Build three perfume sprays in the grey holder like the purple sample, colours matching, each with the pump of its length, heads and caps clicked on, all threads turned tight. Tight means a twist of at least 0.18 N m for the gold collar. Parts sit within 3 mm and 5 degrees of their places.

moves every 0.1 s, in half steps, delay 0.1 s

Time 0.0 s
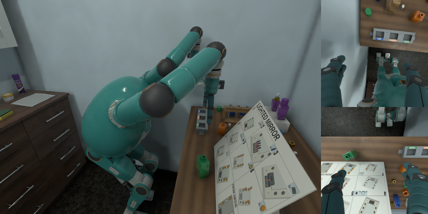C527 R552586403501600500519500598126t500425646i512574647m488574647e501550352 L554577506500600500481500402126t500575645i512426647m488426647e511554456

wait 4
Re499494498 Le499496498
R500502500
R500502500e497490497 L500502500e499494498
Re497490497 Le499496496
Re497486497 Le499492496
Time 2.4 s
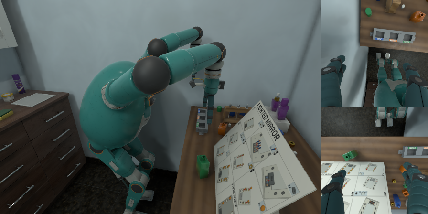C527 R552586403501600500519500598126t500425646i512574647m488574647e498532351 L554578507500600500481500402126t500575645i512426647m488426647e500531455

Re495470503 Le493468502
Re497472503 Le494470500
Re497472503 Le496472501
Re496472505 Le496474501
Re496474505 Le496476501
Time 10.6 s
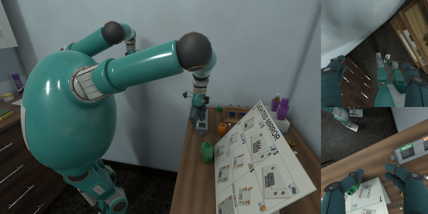C527 R547610429500600500555500583047t500467645i512532646m488532646e527521364 L456577528500600500559500420126t500575645i512426647m488426647e453512453

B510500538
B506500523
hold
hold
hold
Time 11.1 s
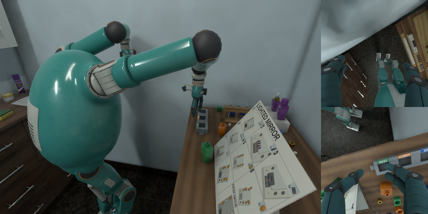C527 R549610450500600500545500589047t500467645i512532646m488532646e537521382 L447577536500600500569500428126t500575645i512426647m488426647e453512461

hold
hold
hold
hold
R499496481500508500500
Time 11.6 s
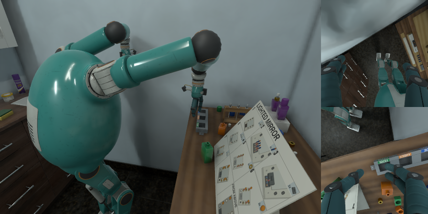C527 R549610449500600500545500589047t500467645i512532646m488532646e537521382 L447577536500600500569500427126t500575645i512426647m488426647e453513461

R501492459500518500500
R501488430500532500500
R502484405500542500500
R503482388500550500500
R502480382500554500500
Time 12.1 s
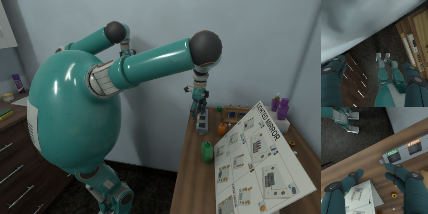C527 R549607435500600500563500578047t500467645i512532646m488532646e533521367 L447577536500600500569500427126t500575645i512426647m488426647e453513461

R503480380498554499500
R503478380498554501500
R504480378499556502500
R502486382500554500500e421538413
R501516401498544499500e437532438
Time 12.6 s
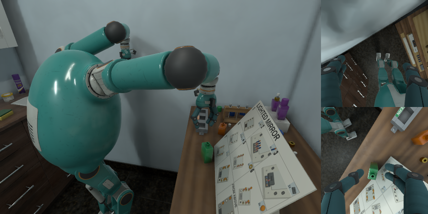C527 R549602403500600501593500537047t500467645i512532646m488532646e515527338 L447577536500600500569500427126t500575645i512426647m488426647e453512461

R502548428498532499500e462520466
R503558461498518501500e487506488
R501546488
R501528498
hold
